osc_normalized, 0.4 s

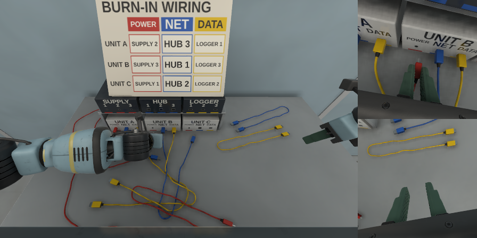R 410 -383 196, 29 10 -95, 34 -94 0, 30. L 525 110 37, 67 -3 -74, -5 -100 0, 11. Base. Head 0 48. Camera 165 0 546, 67 0 -74, 0 -100 0

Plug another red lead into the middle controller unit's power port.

[0.000, 0.000, 0.000, 0.000, 0.000, 0.000, 0.45, 0.034, -0.004, -0.025, -0.001, 0.000, 0.055, 1.00, 0.000, 0.000, 0.000, 0.000, 0.000]
